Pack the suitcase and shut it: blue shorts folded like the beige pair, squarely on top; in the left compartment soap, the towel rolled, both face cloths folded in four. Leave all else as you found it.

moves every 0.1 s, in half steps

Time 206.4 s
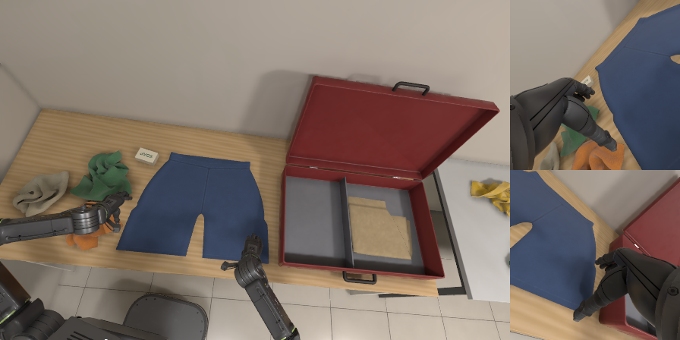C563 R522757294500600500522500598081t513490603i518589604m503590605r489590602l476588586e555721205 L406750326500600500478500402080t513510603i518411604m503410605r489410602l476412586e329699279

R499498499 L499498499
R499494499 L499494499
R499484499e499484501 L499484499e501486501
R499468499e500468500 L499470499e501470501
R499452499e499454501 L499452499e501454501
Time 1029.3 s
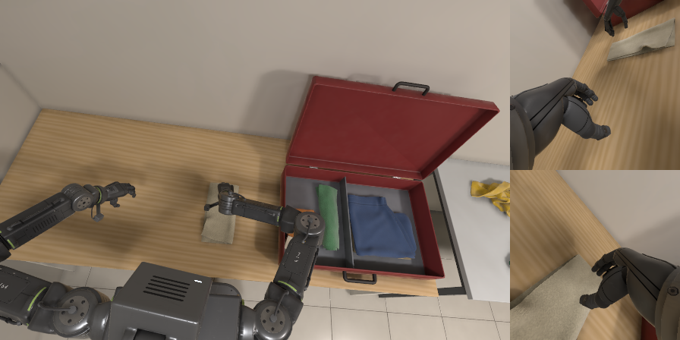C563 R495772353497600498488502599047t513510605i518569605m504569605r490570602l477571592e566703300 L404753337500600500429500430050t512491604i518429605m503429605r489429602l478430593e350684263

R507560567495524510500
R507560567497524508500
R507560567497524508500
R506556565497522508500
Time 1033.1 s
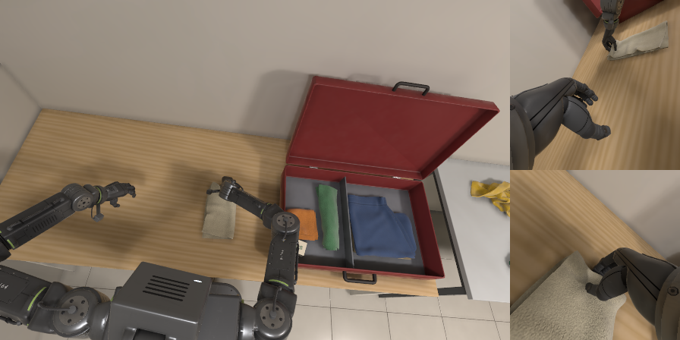C563 R496793369489599491506510599011t514531603i517554606m503554605r490549602l477550592e550714303 L404753337500600500429500430050t512491604i518429605m503429605r489429602l478430593e350684263

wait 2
Rt499498501i500498499m500499500
R502502493t500505499i500494498m500497499
R500502492t501515494i500488496m500494498
R502502490t503524488i500484494m500492497
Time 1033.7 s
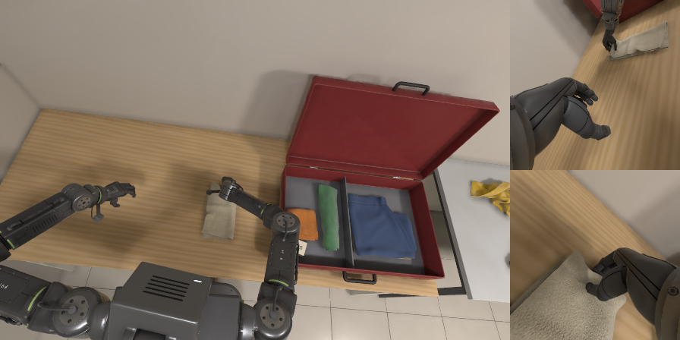C563 R496793369489599491506510599007t514532602i517552605m503552604r489548602l477550592e550714303 L404753337500600500429500430050t512491604i518429605m503429605r489429602l478430593e350684263

Rt503524488i499484494
R502500496i499485494
Rm501493497r500499500l500499500
Rt503523488i500484494m501492497r500498500
Ri500483494l500498500
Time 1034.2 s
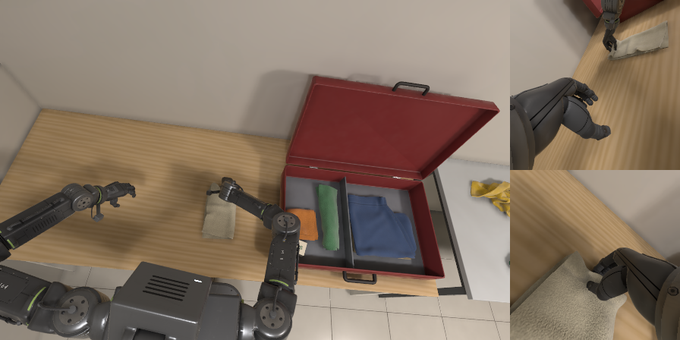C563 R496793368489599491506510599005t514534602i517551605m504552604r489548602l477549592e551714303 L404753337500600500429500430050t512491604i518429605m503429605r489429602l478430593e350684263

hold
Rt503524488m500491497r500498500
Ri498483493
Rl500499500
Rt502525487i498482493m501490496r500498499
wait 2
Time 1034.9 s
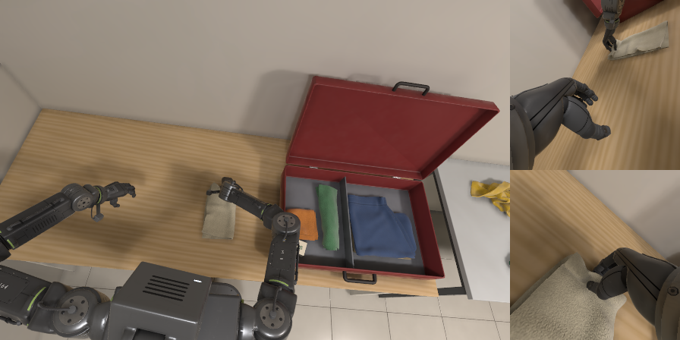C563 R496793368489599491506510599004t513534602i516551605m504551605r489546602l477547592e550714303 L404753337500600500429500430050t512491604i518429605m503429605r489429602l478430593e350684263

Rr500498500l500499500
Ri501481492
R503498497
R503496497
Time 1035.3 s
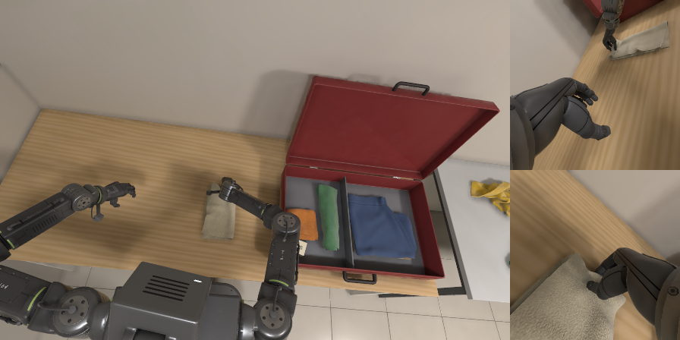C563 R496793368489599491506510599004t513534602i513551605m504551605r489545603l477546592e551714303 L404753337500600500429500430050t512491604i518429605m503429605r489429602l478430593e350684263

R503490497
R500484497t503523488i504483493
R502476496t502515494i504487496m500494498
R502470493503500500500t500509497i503490497m500495499
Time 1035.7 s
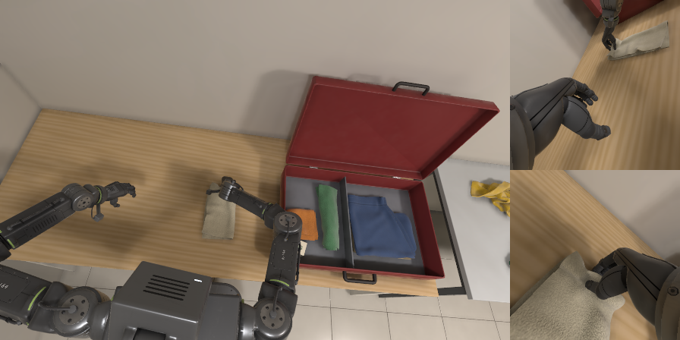C563 R496790368489599491506510599005t516534603i518551606m504550605r489545603l477546592e552713303 L404753337500600500429500430050t512491604i518429605m503429605r489429602l478430593e350684263

R502464490506500500500
R500462489506500500500t498511496l500499500
R500462489507500499500m500495498
R502462487507500499500
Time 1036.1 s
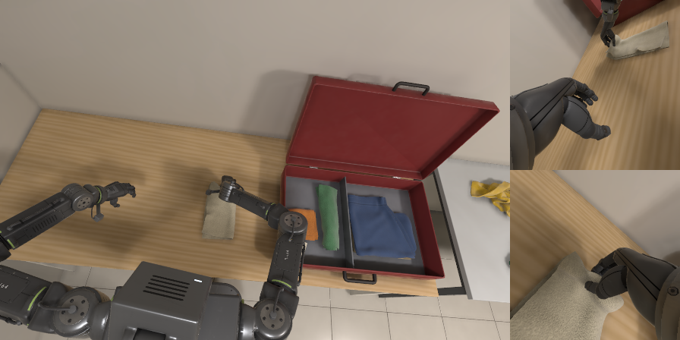C563 R496785367489599494506506600005t516533603i518551606m504550606r489544602l477545592e555711302 L404753337500600500429500430050t512491604i518429605m503429605r489429602l478430593e350684263

R502460487507500499500
R502460487507500502500r500499500e520480501
R503460489507500502500
R502462487507500502500
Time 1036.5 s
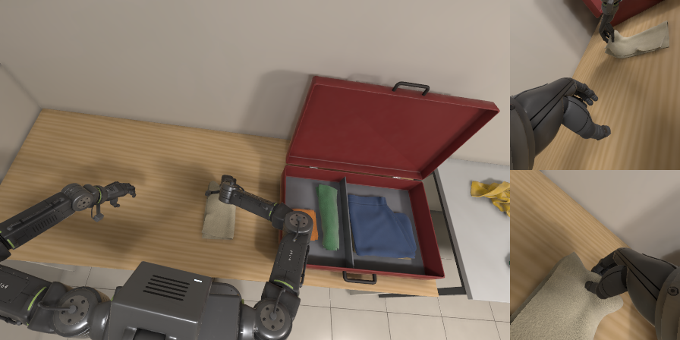C563 R496778365489599499506502600005t516533603i518551606m504550606r489544603l477545592e559709302 L404753337500600500429500430050t512491604i518429605m503429605r489429602l478430593e350684263

R502466490506500500500
R500476492504500499500
hold
hold
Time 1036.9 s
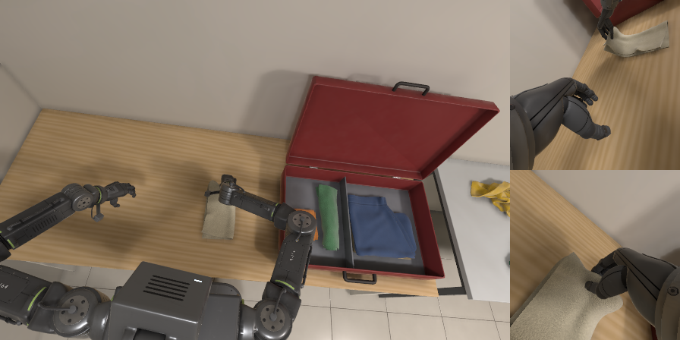C563 R496775364490599501506500600005t516533603i518551606m504550606r489544603l477545592e561707302 L404753337500600500429500430050t512491604i518429605m503429605r489429602l478430593e350684263

R501498499
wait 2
R502488490500498500500
R501474483500496500500
R502462476500494500500
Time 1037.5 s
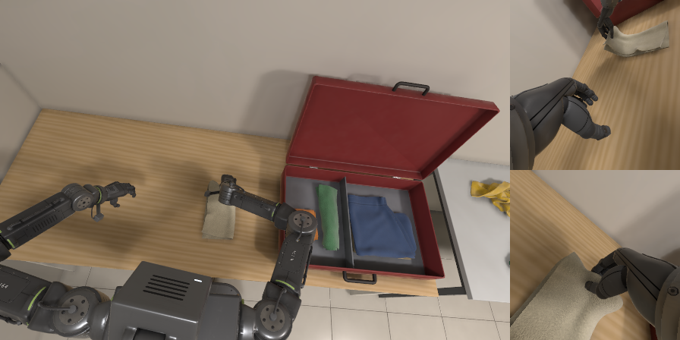C563 R496773363490599501506500600005t516533603i518551606m504550606r489544603l477545592e562706302 L404753337500600500429500430050t512491604i518429605m503429605r489429602l478430593e350684263

R501458475500494500500
R503456473500494500500t499513495i499489496
R503458473500494500500
R503456473500494500500
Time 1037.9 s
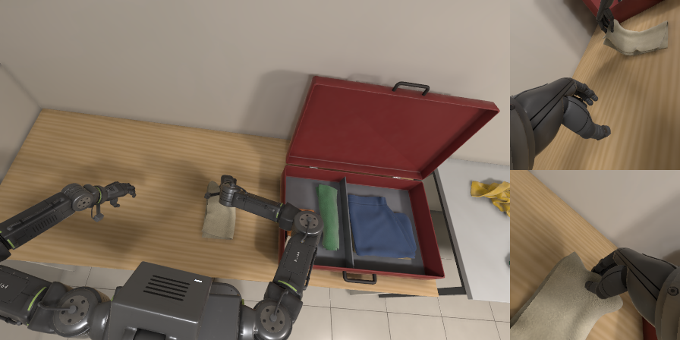C563 R496767359490599500502500600005t516533603i518551606m504550606r489544603l477545592e565703301 L404753337500600500429500430050t512491604i518429605m503429605r489429602l478430593e350684263

R503456473500494500500e520474498
R501456475501492501500
R502458476501492501500
R502458476503490500500
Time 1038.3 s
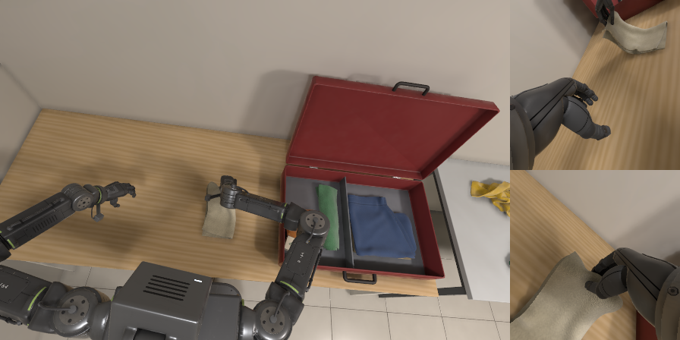C563 R496760356490599501498499600005t516533603i518551606m503550606r489544603l477545592e569699300 L404753337500600500429500430050t512491604i518429605m503429605r489429602l478430593e350684263

R504458475503490500500t499511496i500490497
R504458475503490500500
R501458475504490502500
R501458475504488502500
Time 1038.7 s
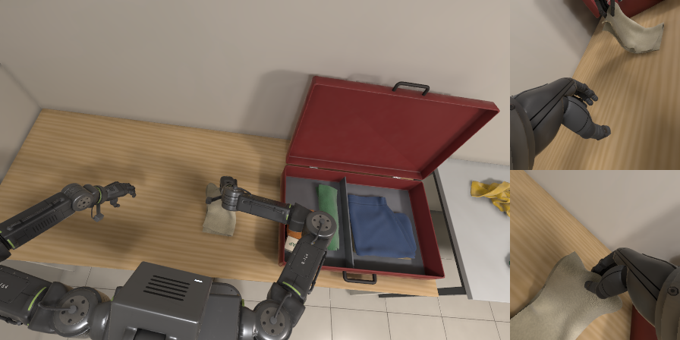C563 R496753352489599502493497600005t516533603i518551606m504550605r489544603l477545592e572697299 L404753337500600500429500430050t512491604i518429605m503429605r489429602l478430593e350684263

R501458475504488502500
R501458475503488500500e520474492
R504458475503490500500e516474494
R501458475503490500500e516474494
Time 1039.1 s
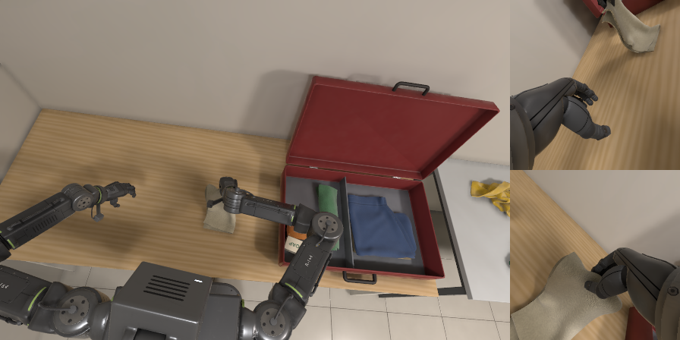C563 R496746348489599504487495599005t517533603i518551606m504550605r489544603l477545592e575693297 L405753337500600500429500430050t512491604i518429605m503429605r489429602l478430593e350684263

R502460476504490502500
R502470482
R502482487503496500500
hold
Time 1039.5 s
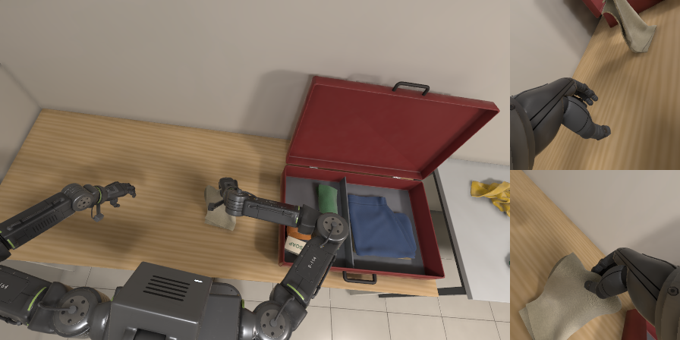C563 R496741345488599505482493598005t517533603i518551606m504549605r489544603l477545592e578690296 L405753337500600500429500430050t512491604i518429605m503429605r489429602l478430593e350684263

hold
hold
hold
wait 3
R501502501 L513500505495494491500t500502500i500499500m500499500r500499500
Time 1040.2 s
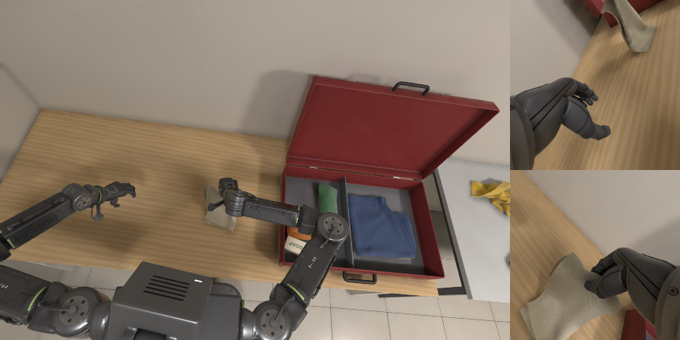C563 R496741345489599505482493598005t517533603i518551606m504549605r489544603l477545592e578690296 L405753337500600500429500430050t512491604i518429605m503429605r489429602l478430593e350684263

R501506504500502500500 L524504511488488481500t500504500i500497500m500497500r500497500l499495499
R502508509497502500500 L533506516483484472500t500503500
R502510509497504500500 L536508516480482469500l499495499
R502510509 L536508516480482469500l500497499
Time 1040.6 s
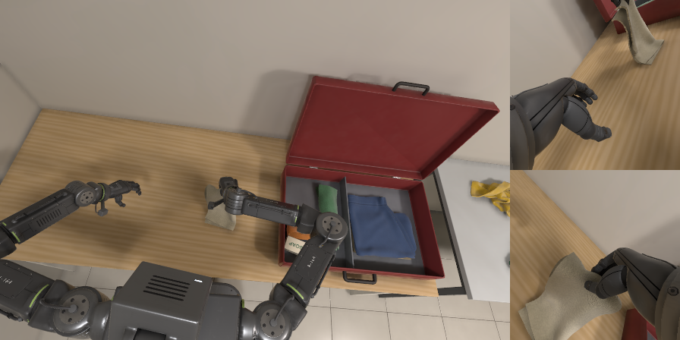C563 R496743347489599504484494598005t517533603i518551606m504549605r489544603l477545592e577691297 L410755339515598490435502424055t512494604i518426605m503426605r489426602l477426592e351685267

R501510507500504500500 L538508514480480469500e513504537
R501508507500504500500 L539508516480480469500e514510536
R501508507 L539508516480480469500e515510537
R501510507497504500500 L538510514480482469500
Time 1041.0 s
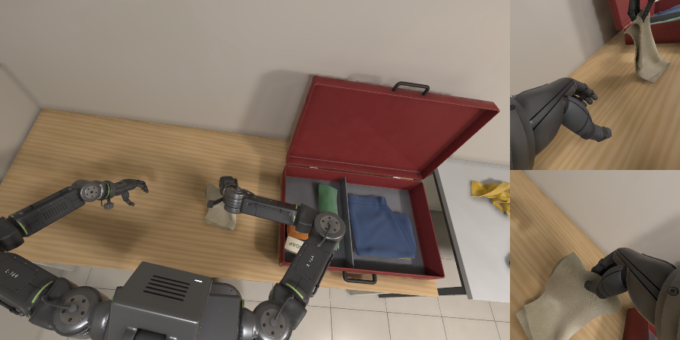C563 R496744348489599504486494599005t517533604i518551606m504549605r489544603l477545592e576692297 L417756342533593482444503417056t512495604i518426605m503426605r489426602l477425592e353686272

R501510507 L538510514480482469500
R501510507 L538510514480482469500
R501510507500504500500 L538510514480480469500
R501510507500504500500 L538510514479480468500
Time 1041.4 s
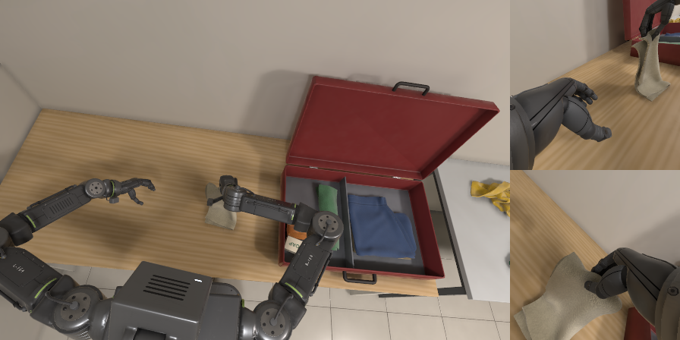C563 R496746350489599503488496599005t517533604i518551606m504549605r489544603l477545592e575693298 L423758344550583475453502412056t512495604i518426605m503426605r489426602l477425592e356689276

R501510507 L540510514481480468500t500502500i500498500m500498500r500498500l500497499
R502510509497504500500 L540512514484480468500
R501510507 L542514513489480467500
R501510507497504500500 L543514512492480464500e515560502
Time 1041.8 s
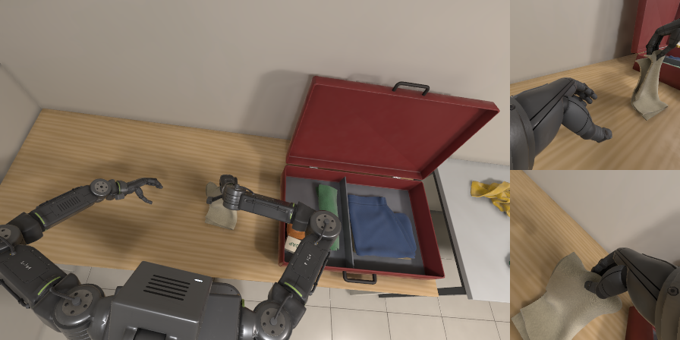C563 R496748351489599502489497599005t516533604i518551606m504549605r489544603l477545592e574694298 L430759347567570474463501407059t512496604i518425605m503424605r489424602l477422591e358695279

R501510507 L546514512494480464500e517570495
R501512507500504500500 L546516512494480464500e521576494
R501512507500504500500 L548516510494478464500e525578488
R501512507 L548516510493478466500e527580486
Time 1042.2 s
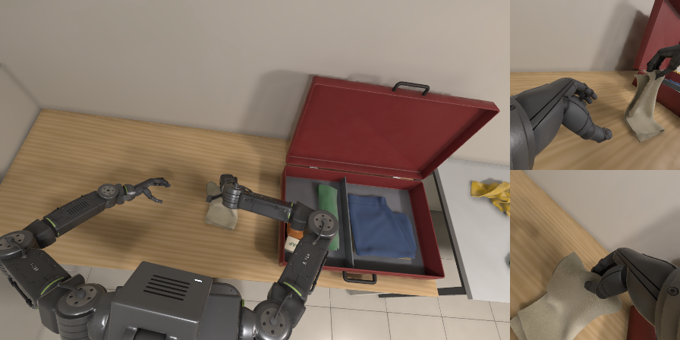C563 R496750353489599501492498600005t516533604i518551606m504549605r489544603l477545592e573695299 L438761349582554480474504403059t512496604i518424605m503424605r489424602l477422591e361706278

R501512507497504500500 L548516510493478466500e532584481
R501512507 L548516510493478466500e539588480
R502512509497504500500 L548516510494478464500e545590478
R502512509 L548518510494478464500e552590474
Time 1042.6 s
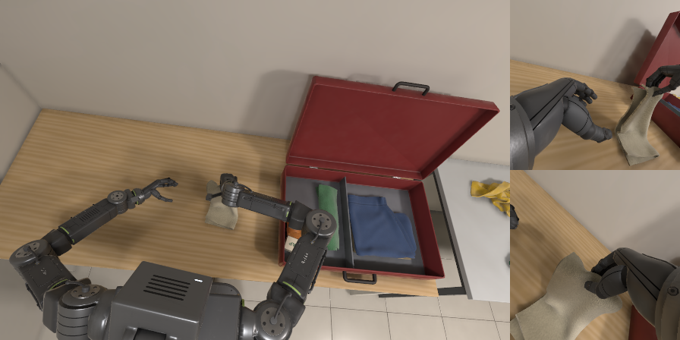C563 R496752354489599500493499600005t516533604i518551606m504549605r489544603l477545592e571695300 L446764351592537489486503401059t512496604i518424605m503424605r489424602l477422591e366719275

R501512507500504500500 L549518512494478464500e559590473
R501512507500504500500 L549518512494478464500e568590470
R501510507500504500500 L546516512493480466500e571584470
R500506506 L534512507494486476500
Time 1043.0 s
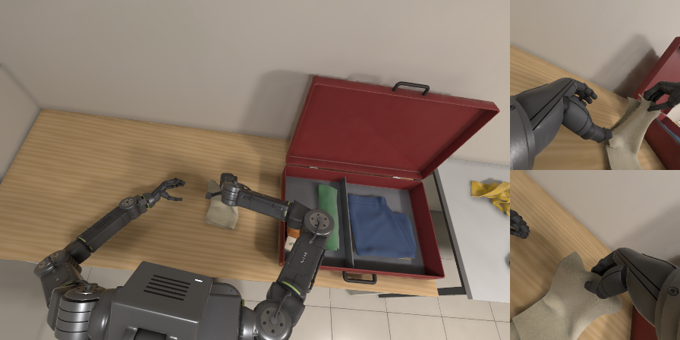C563 R496754356490599500496500600005t516533604i518551606m504549605r489544603l477545592e570696300 L454766354598518498498501400059t512496604i518424605m503424605r489424602l477422591e376733270

hold
L507502499499496496500
R500500497
hold
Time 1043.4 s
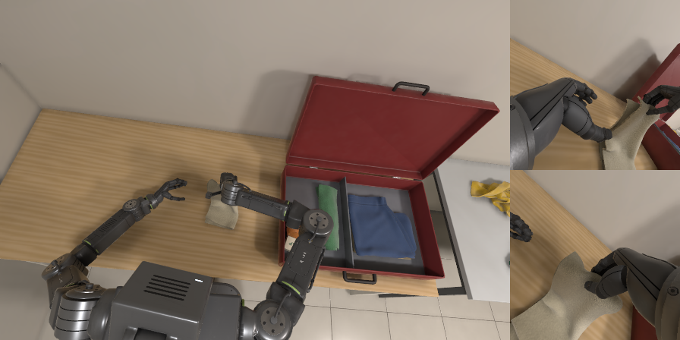C563 R496755356490599500496500600005t516533604i518551606m504550605r489544603l477545592e570697300 L455766354599514501501500400059t512496604i518424605m503424605r489424602l477422591e380737269

hold
hold
L520498498501500499500t500497500i500502500m500501500r500502500l500502501
L538498500502500496500t501491500i500505500m500502500e530520503
L554498502t500497500i500502500m500501500e542528505
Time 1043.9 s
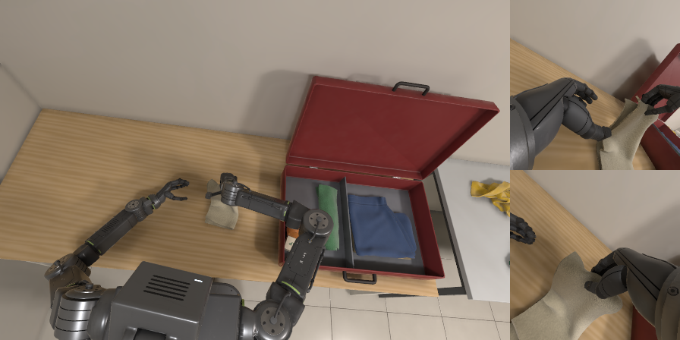C563 R496755356490599500496500600005t516533604i518551606m504550605r489544603l477545592e570697300 L459766354599513501501500400053t513492605i518427605m503425605r489425602l477424591e381738269

L558498504500500494500t500501500m500501500e546530506
L558498504e546528506
L558498504499500496500e549528506
L558498504500500497500e551526505
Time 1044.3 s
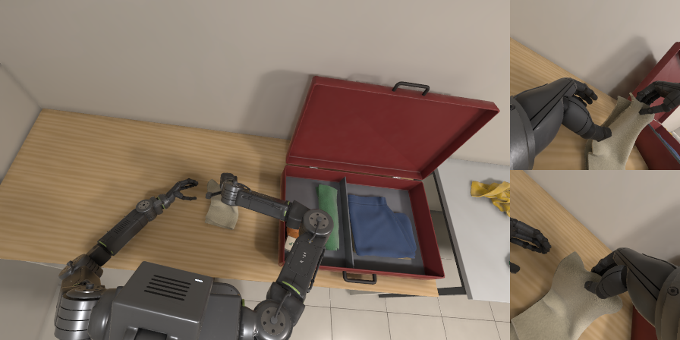C563 R496755356490599500496500600005t516533604i518551606m504550605r489544603l477545592e570697300 L468766355599511500500500400055t512494604i518427605m503426605r489426602l477424591e388743269

L557498502502500496500
L552498501
L544496500500500497500
L537496499
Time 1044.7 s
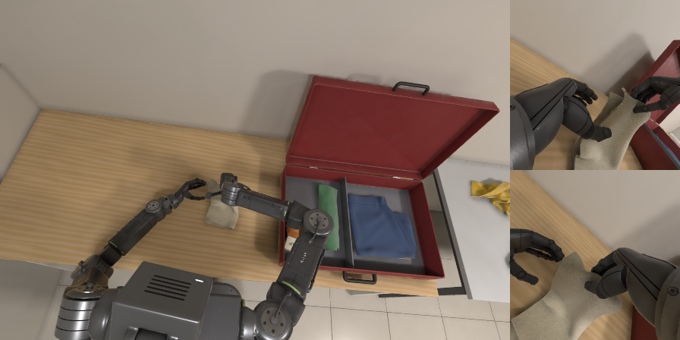C563 R496755356490599500496500600005t516533604i518551606m504550605r489544603l477545592e570697300 L476766356600509500500500400055t512494604i518427605m503426605r489426602l477424591e395746270

L534496499
L533498497
L533498497
L533498497500498497500
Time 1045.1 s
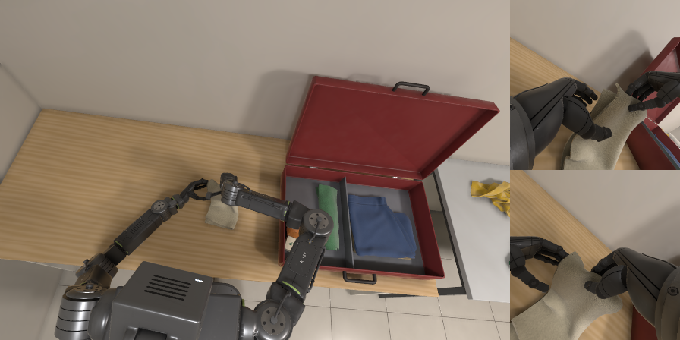C563 R496755356490599500496500600005t516533604i518551606m504550605r489544603l477545592e570697300 L482766356600508500500500400055t512494604i518427605m503426605r489426602l477424591e398747271

L534498499
L534498499
L531498498
L523498498
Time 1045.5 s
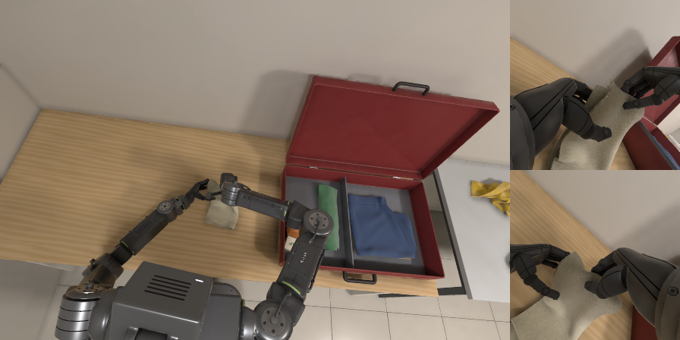C563 R496755356490599500496500600005t516533604i518551606m504550605r489544603l477545592e570697300 L487766356600507501501500400055t512494604i518427605m503426605r489426602l477424591e403748272

hold
hold
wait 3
L499498499
L496498498
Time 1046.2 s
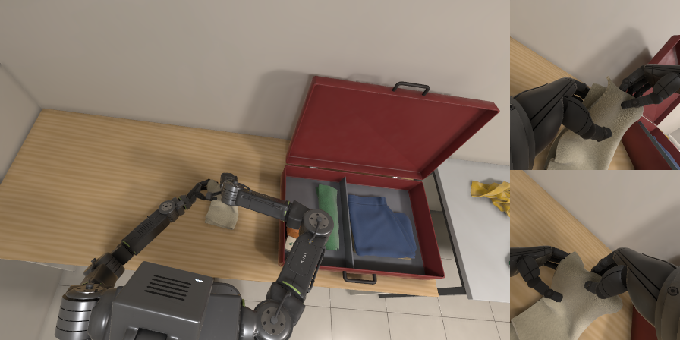C563 R496755356490599500496500600005t516533604i518551606m504550605r489544603l477545592e570697300 L488766356600507501501500400055t512494604i518427605m503426605r489426602l477424591e403748272

hold
hold
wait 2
Lt500495500i500506500m500505500r500505500l500505500
hold
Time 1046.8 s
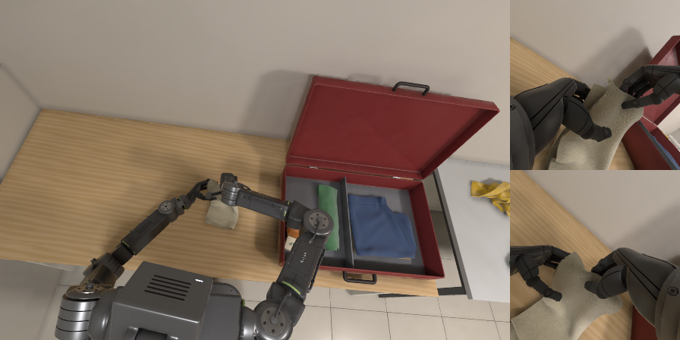C563 R496755356490599500496500600005t516533604i518551606m504550605r489544603l477545592e570697300 L487766356600507501501500400054t512494604i518428605m503427605r489427602l477425592e403748272

Lm500505500r500505500l500504500
Lt500496500i500505500m500505500r500505500l500504500
Lt500496500i500505500m500505500r500505500l500505500
Lt500496500i500505500m500505500r500505500
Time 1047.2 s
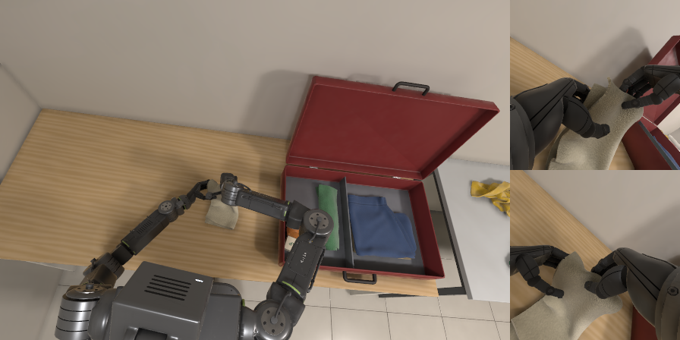C563 R496755356490599500496500600005t516533604i518551606m504550605r489544603l477545592e570697300 L487766356600507501501500400041t513488605i518435605m503433605r489433602l477432592e403748272

Lt500496500i500505500m500505500r500505500l500504500
Lt500496500i500505500m500505500r500505500l500505500
Lt500496500i500505500m500505500r500505500
Lt500496500i500505500m500505500r500506500l500505500
